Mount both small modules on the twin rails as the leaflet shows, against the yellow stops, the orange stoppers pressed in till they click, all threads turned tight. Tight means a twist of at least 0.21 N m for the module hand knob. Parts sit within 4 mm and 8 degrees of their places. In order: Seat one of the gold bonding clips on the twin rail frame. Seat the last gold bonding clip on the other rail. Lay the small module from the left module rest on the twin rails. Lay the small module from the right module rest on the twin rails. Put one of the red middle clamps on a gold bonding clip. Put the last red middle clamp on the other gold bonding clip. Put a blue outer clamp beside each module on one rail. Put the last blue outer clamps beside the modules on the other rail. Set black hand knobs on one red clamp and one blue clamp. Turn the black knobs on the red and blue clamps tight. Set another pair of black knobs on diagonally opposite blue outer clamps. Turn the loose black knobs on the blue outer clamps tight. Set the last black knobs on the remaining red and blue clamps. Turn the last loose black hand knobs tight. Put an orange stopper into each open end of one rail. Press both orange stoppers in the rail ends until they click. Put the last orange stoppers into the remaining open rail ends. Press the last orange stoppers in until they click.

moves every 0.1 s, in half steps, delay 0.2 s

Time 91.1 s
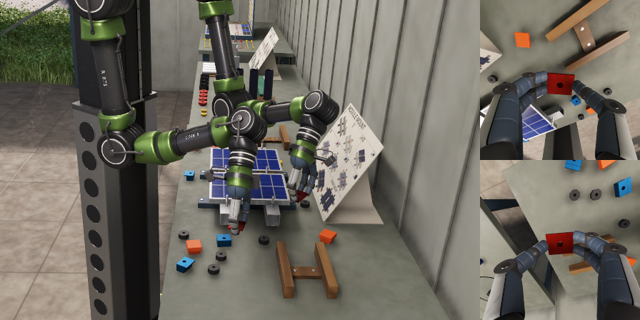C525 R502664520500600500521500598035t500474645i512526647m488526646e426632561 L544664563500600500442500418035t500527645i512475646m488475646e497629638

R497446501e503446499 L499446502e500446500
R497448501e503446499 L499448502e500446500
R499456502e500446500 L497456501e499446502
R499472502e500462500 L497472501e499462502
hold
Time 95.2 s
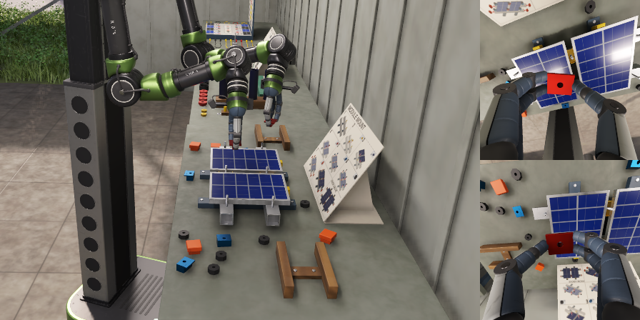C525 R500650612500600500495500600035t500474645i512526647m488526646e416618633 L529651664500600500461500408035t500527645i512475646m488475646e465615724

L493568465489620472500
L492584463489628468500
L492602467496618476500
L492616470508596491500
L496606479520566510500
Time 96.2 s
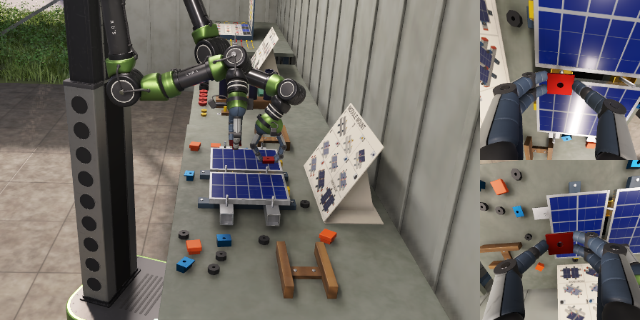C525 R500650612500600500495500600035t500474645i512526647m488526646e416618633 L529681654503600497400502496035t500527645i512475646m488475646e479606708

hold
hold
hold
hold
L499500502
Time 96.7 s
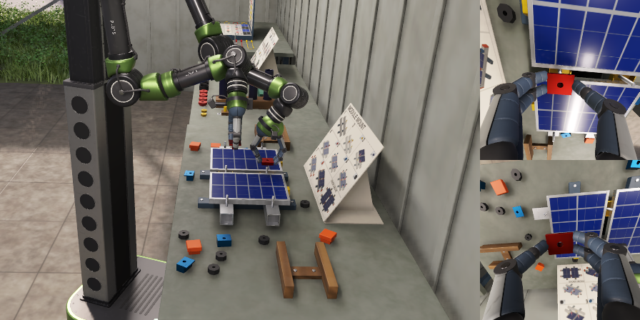C525 R500650612500600500495500600035t500474645i512526647m488526646e416618633 L528682654500600500400500497035t500526645i512475646m488475646e481604707

L497502505
L494504506500502500500
L495508504
L496510502
L499512502
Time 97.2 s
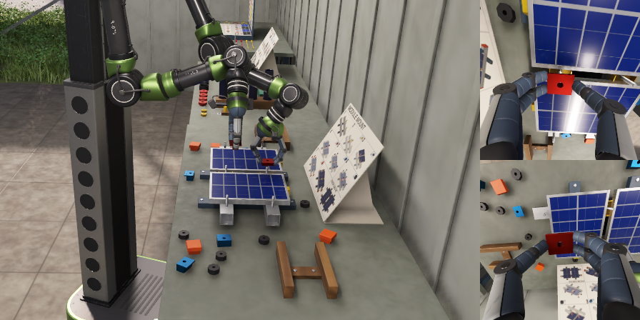C525 R500650612500600500495500600035t500474645i512526647m488526646e416618633 L528683654500600500400500497035t500526645i512475646m488475646e481604707

L499512502
L499512502
L499512502
L499512502
L497512501
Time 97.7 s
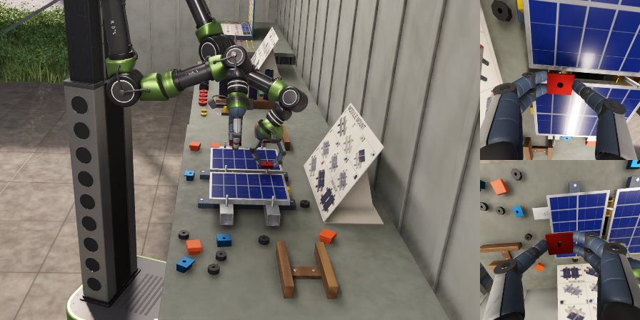C525 R500650612500600500495500600035t500474645i512526647m488526646e416618633 L528686654500600500400500497035t500526645i512475646m488475646e481604706

L497512501
L497512501
L499512502
L499510502
hold
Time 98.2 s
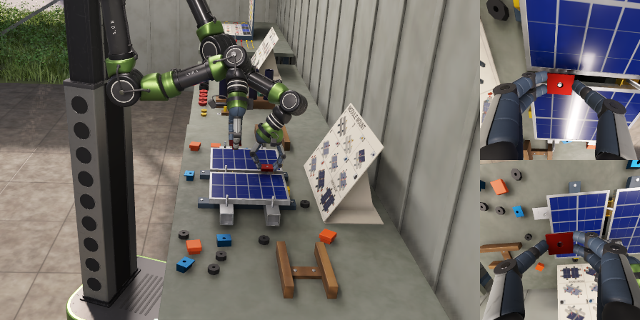C525 R500650612500600500495500600035t500474645i512526647m488526646e416618633 L528689654500600500400500497035t500526645i512475646m488475646e483603705

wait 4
L496498502
hold
hold
hold
Lt500490498i500508498m500508498
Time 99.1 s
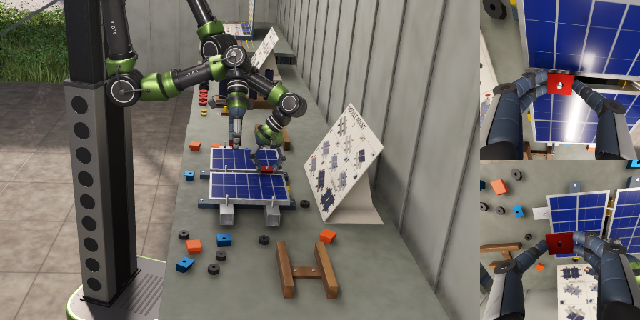C525 R500650612500600500495500600035t500474645i512526647m488526646e416618633 L528690654500600500400500497036t500527646i512474647m488474647e483603705

Lt500498500i500502500m500502500
Lt500501500i500499500m500499500
Lt500502500i500498500m500498500
Lt500503500i500497500m500497500
Lt500505500i500495500m500495500
Lt500510500i500490500m500490500
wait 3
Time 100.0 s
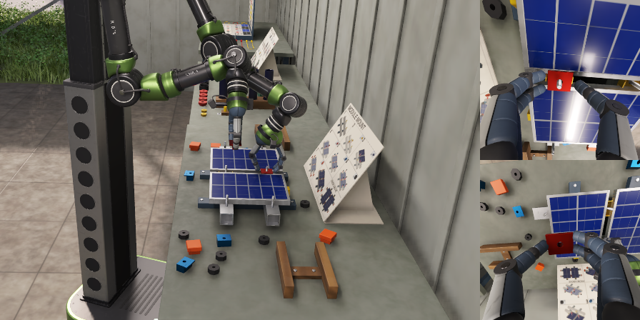C525 R500650612500600500495500600035t500474645i512526647m488526646e416618633 L528690654500600500400500497047t500533646i512468647m488469647e483603705

hold
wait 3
L498496503
L498488503
L498480503
L499476502
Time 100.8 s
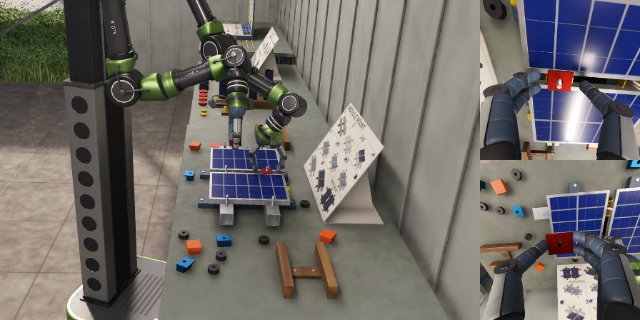C525 R500650612500600500495500600035t500474645i512526647m488526646e416618633 L528690654500600500400500497059t500539646i512462647m488463646e483603705

L497480501
L497486501
Rt500513497i500486495
hold
hold
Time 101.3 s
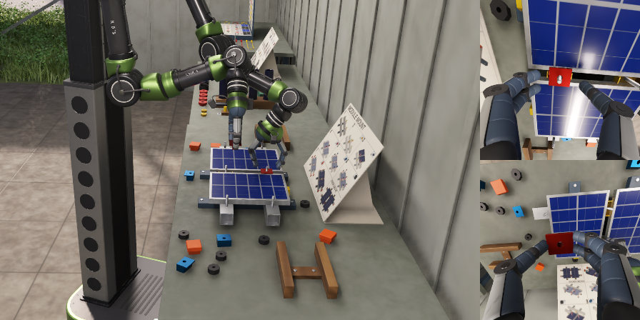C525 R500650612500600500495500600035t500474645i512526647m488526646e416618633 L528686654500600500400500497059t500539646i512462647m488463646e481604706

R495494520500480500500 L499488502500490500500
R491492542500456500500t500516496i500488497 L499478502500478500500
R487498576500420500500 L499468502500460500500
R482508601500394500500 L496464502500444500500
R477520619500374500500 L496462502500430500500
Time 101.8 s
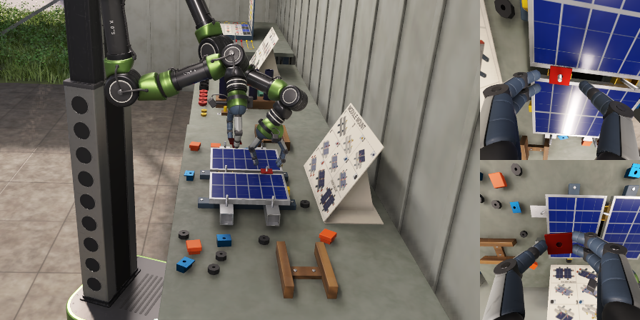C525 R499650616500600500480500598035t500473645i512525646m488525646e414618633 L528684654500600500400500490059t500539646i512462647m488463646e481605707

R478534627501364498500 L496462502498418499500
R478554627501362498500 L497464501498412499500
R480578623501368498500 L499468502500412500500
R483608602501390498500 L499472502500416500500
R487628576503418499500 L499476502500426500500
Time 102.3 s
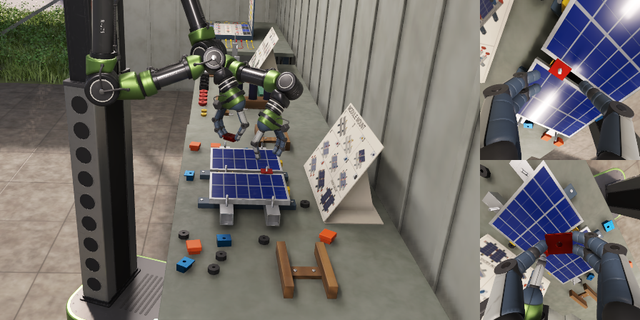C525 R495658643499600499406500535035t500473646i512525646m488525646e396618630 L528676654500600500424500435059t500539646i512462647m488463646e472611716

R491624546503450499500 L497482501498440499500
R493600524 L497488501498456499500
R496562507 L497494501498474499500
R496530502 L497498501500488500500
hold
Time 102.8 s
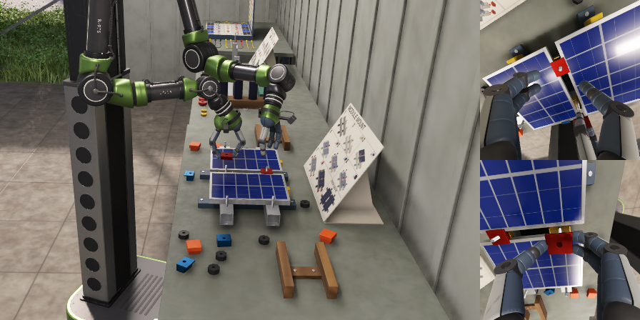C525 R493680653499600499400499497035t500473646i512525646m488525646e393617629 L528672654500600500456500410059t500539646i512462647m488463646e466614721

R499502502501500498500
hold
hold
hold
hold
R497502501
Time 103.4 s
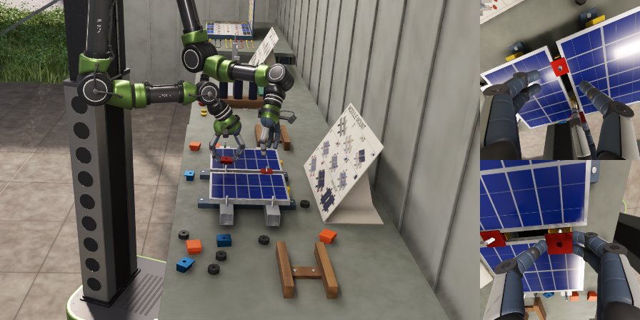C525 R493682653500600500400500497035t500473646i512525646m488525646e393617629 L528672654500600500459500409059t500539646i512462647m488463646e465614721

R497506501500498500500
R497510501
R498512499
R500512500
R500512500
R499512502
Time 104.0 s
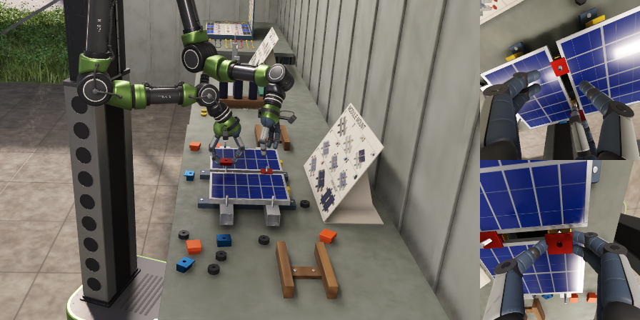C525 R493684653500600500400500496035t500473646i512525646m488525646e393617629 L528672654500600500459500409059t500539646i512462647m488463646e465614721

R497512501
R497512501
R497512501
R499512502
R499512502
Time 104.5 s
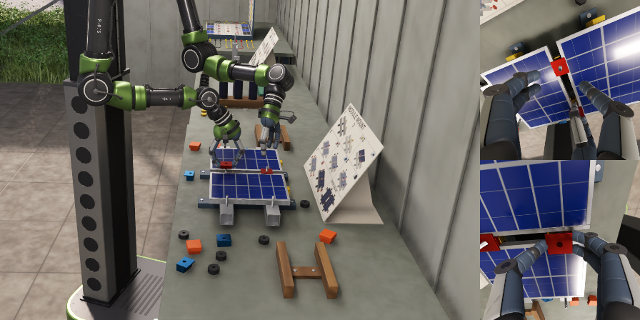C525 R493687653500600500400500496035t500473646i512525646m488525646e393617629 L528672654500600500459500409059t500539646i512462647m488463646e465614721

R499512502
R497512501
hold
R497504501
hold
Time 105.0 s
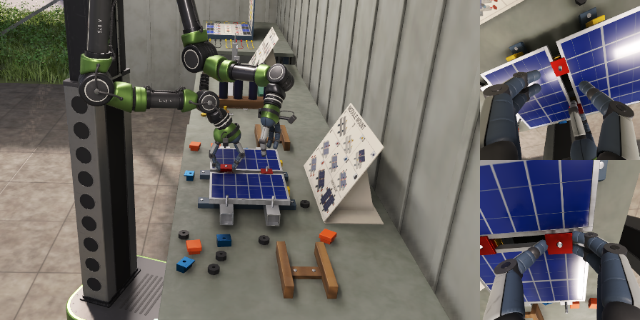C525 R493690653500600500400500496035t500473646i512525646m488525646e394617629 L528673654500600500459500409059t500539646i512462647m488463646e465614721

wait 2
Rt500508498i500494499m500494499
Rt500501500i500499500m500499500
Rt500498500i500501500m500501500
Rt500497500i500503500m500502500
Rt500497500i500504500m500504500
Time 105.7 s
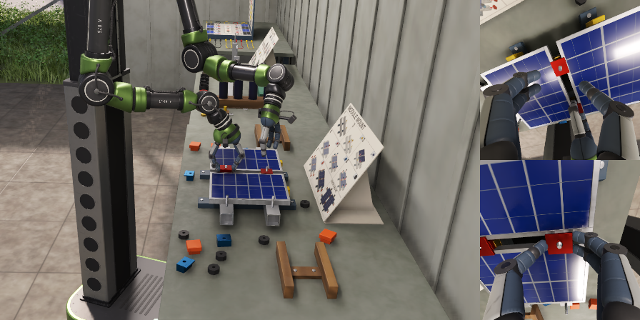C525 R493690653500600500400500496036t500473646i512526646m488525647e394617629 L528673654500600500459500409059t500539646i512462647m488463646e465614721

Rt500492500i500508500m500508500
Rt500491500i500509500m500510500
Ri500508500
Rm500505500
hold
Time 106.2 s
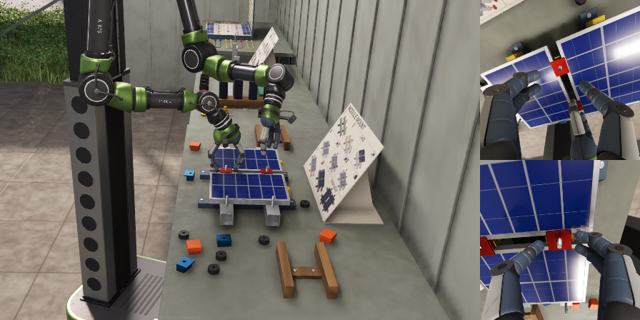C525 R493690653500600500400500496051t500465646i512533646m488532647e394617629 L528672654500600500459500409059t500539646i512462647m488463646e465614721

hold
Rm500501500
R499494502
R497486501
R497480501
R497478501
R500482500
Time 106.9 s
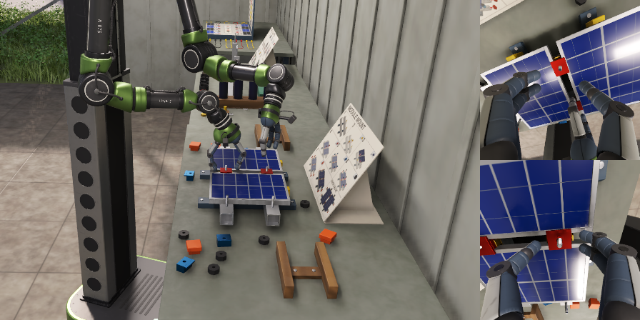C525 R493689653500600500400500496059t500461646i512537646m488537646e393617629 L528673654500600500459500409059t500539646i512462647m488463646e465614721

R500488500
hold
hold
hold
R495484485500510500500t500496500i500504500m500504500 L488492504500498500500t500504500i500496500m500496500
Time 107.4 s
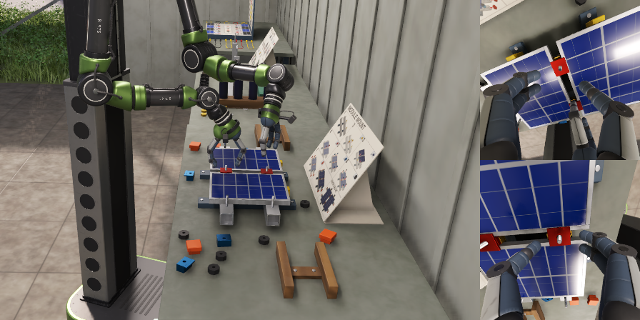C525 R493686653500600500400500496059t500461646i512537646m488537646e393617629 L528672654500600500459500409059t500539646i512462647m488463646e465614721

R489472463500522500500t500491500i500510500m500510500 L474488508500496500500t500509500i500491500m500490500
R480468420500544500500m500509500 L449486516500494500500t500509500m500491500
R470472382500564500500 L426490523500490500500
R464482355500578500500 L405496530500488500500i500497500
R464486343498586499500i500501500 L393500534500484500500
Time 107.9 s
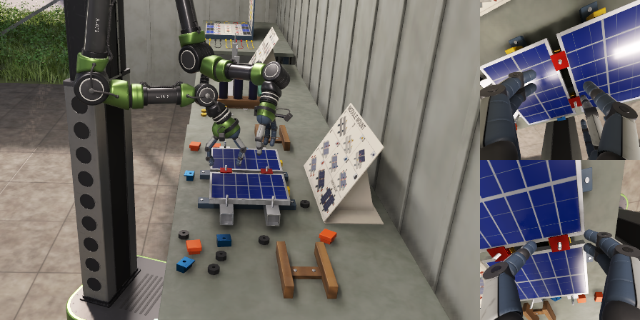C525 R492682645500600500401500511075t500454646i512546646m488545647e391617629 L523671656500600500461500408075t500547646i512455647m488455647e462615723

R462492337497588501500 L387504537500484500500
R463496336497590501500 L387508537500484500500
R464500334497590501500 L387512537500484500500
R464502334497590501500 L385516536499484502500
R464504334497590501500 L385520536500484500500
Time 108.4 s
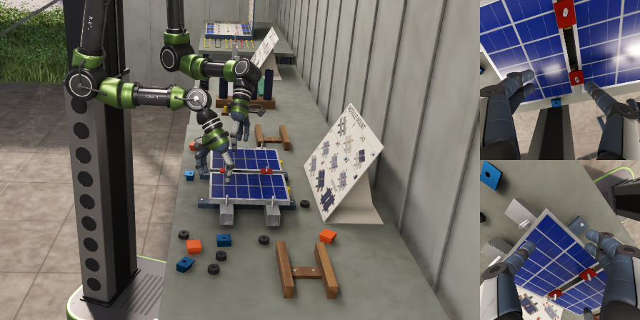C525 R484680612500600501426500567077t500452646i512547646m488547647e386616636 L501671663500600500471500404078t500548646i512453647m488453647e444618736

R461508335497590501500 L388524535500484500500
R461512335497588501500 L391530535500484500500
R461516335499588502500 L393538534499484502500
R463520336499588502500 L399552533499486502500
R465526337498588503500 L408564529499488502500
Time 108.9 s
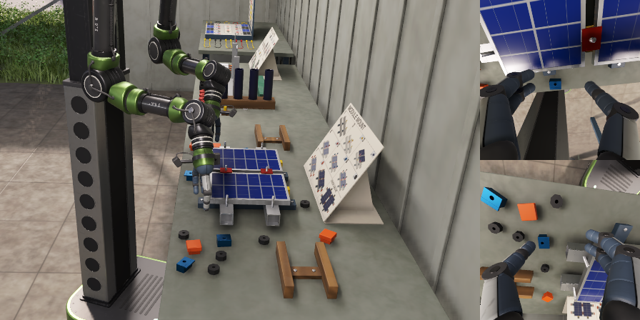C525 R476682574501600501488499599077t500452646i512547646m488547647e402618637 L475677671500600500484501401078t500548646i512453647m488453647e428615758

R467538345498584503500 L430576523500490500500
R469550360496576502500 L451580515
R476560397497556501500 L473572510
R484562437497534501500 L486556503
R491544472 L495532501
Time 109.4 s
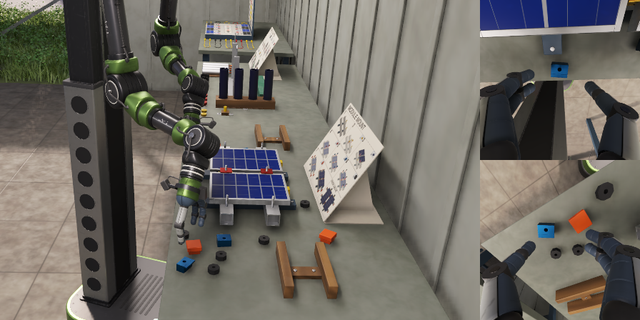C525 R471690545500600501541499591077t500452646i512547646m488547647e417617624 L461691675500600501491501400078t500548646i512453647m488453647e428613768

hold
L498504503
R499500502
hold
hold
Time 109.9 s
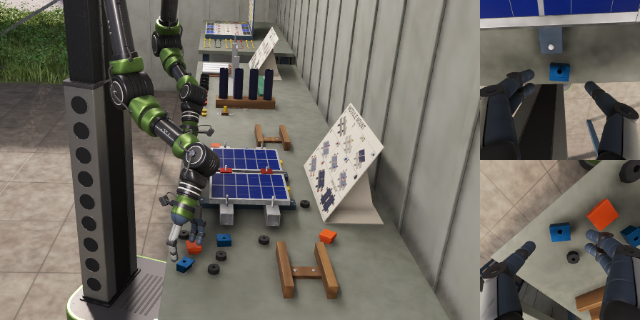C525 R469697539500600500550500587077t500452646i512547646m488547647e423616616 L460697675500600500491500400078t500548646i512453647m488453647e430613767

hold
hold
hold
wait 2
R498498503
hold
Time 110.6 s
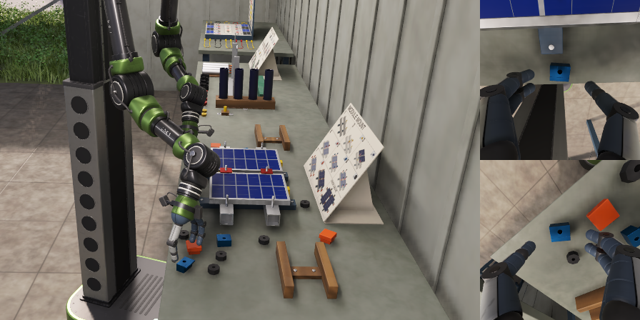C525 R469697539500600500550500587077t500452646i512547646m488547647e423616616 L461697675500600500491500400078t500548646i512453647m488453647e429613767

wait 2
R498514503t500504500i500495500m500496500 L499516502498498499500t500496500i500504500m500504500
R498530503500498500500t500511500i500488500m500488500 L499532502498496499500t500488500i500512500m500512500
R498546503t500511500i500488500m500488500 L499548502t500488500m500512500
R499550502t500512500i500488500m500488500 L499552502t500488500i500512500m500512500
R499542502500498500500t500512500i500488500m500488500 L499542502t500488500i500512500m500512500
R499528502t500512500i500488500m500488500 L499528502t500488500i500512500m500512500
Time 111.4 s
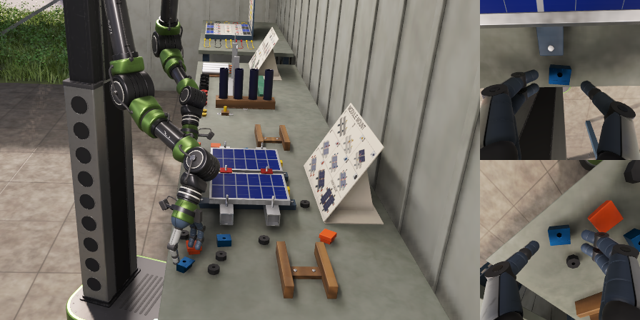C525 R469702540500600500549500587058t500462646i512537646m488537647e424615615 L461702675500600500492500400058t500538646i512463647m488463647e430614765

Rt500511500i500489500m500489500 L499514502i500508500m500508500
Rt500507498i500496499m500496499 Lt500493498i500505499m500505499
Rt500514495i500490497m500490497 Lt500486495i500510497m500510497
Rt500522491i500484495m500484495 Lt500478491i500517494m500517494
Rt500523491i500482494m500482494 Lt500478491i500517494
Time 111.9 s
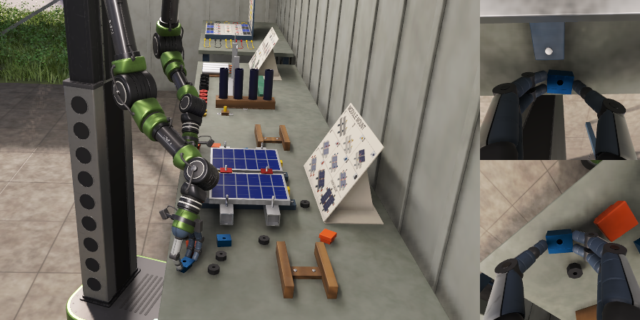C525 R469707540500600500548500588036t500473646i512526647m488526647e426615613 L461707675500600500493500400037t500527646i512473647m488473647e431614764

Ri500481494m500481494 Lt500478491i500519494m500519494
Lt500478492
hold
R499486502500502500500 L499484502
R498464503498504499500 L501458503500506500500
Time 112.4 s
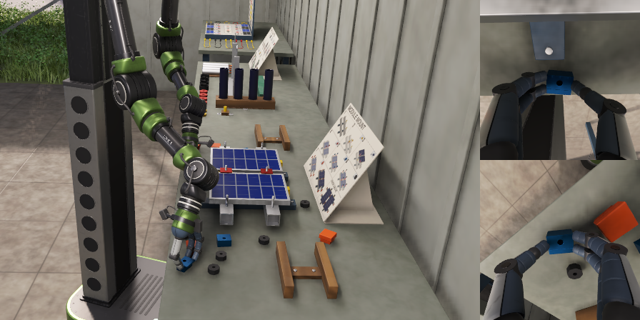C525 R469707540500600500548500588034t500475645i512526646m488526646e425615613 L461707675500600500493500400034t500525644i512474646m488474646e431614764

R503438511494520494500 L505434508497524498500
R507418527487546487500 L510420518491556495500
R514410543481574477500 L518420525487586490500
R518420555481596470500 L522430529481612484500
R521436562485612463500 L527442528481626477500
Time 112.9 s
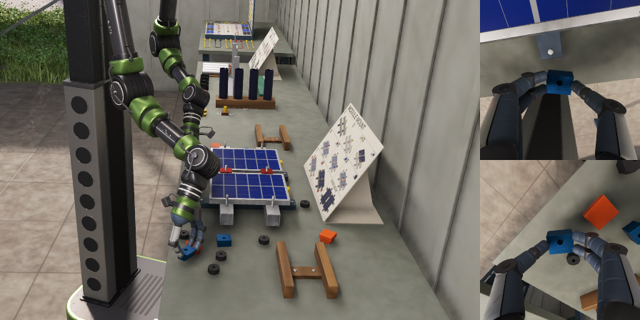C525 R470697542504600495561501579034t500475645i512526646m488526646e422616617 L462697677502600498474498403034t500525644i512474646m488474646e428613766

R524454565492620458500 L530456532482634471500
R524464565500622453500 L531466530488636465500
R524472565510622452500 L530472532493636461500
R524476565521622454500 L530478532501636456500
R525478567530620457500 L531480535507634453500
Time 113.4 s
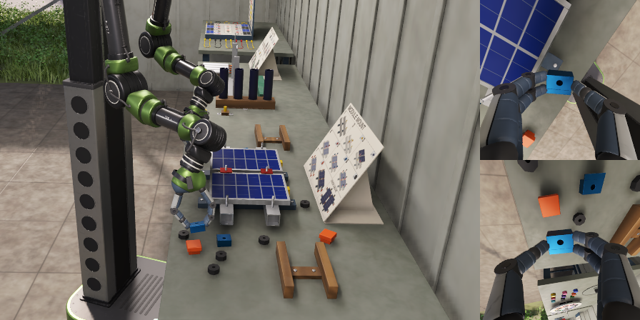C525 R476685555521595476598481510034t500475645i512526646m488526646e417618625 L468686683511597480407503463034t500525644i512474646m488474646e420613762

R525480567536620459500 L531484535514634450500
R525482567540620461500 L531486535520632447500
R525486567543620463500 L530488532525630447500
R525486567545620464500 L530488532533630450500
R525488567547620468500 L532488533537630454500
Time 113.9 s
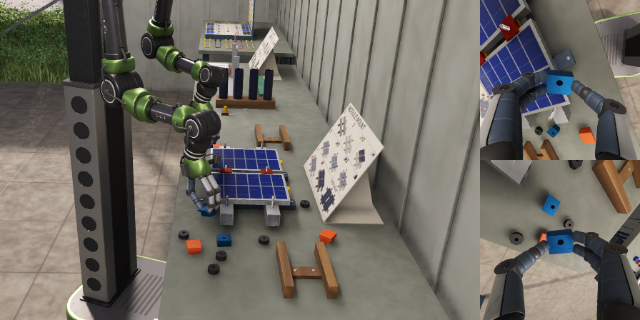C525 R481681568527593474559463428034t500475645i512526646m488526646e413618628 L475682689519593470423534555034t500525644i512474646m488474646e422613761

R528490566548620475500 L533490531543632460500t500479493
R528492566551622481500 L534492529545632464500
R529494564550622490500 L534492529546632469500
R529494564548624498500 L534494529547634477500
R529496564544624508500 L534494529546634486500
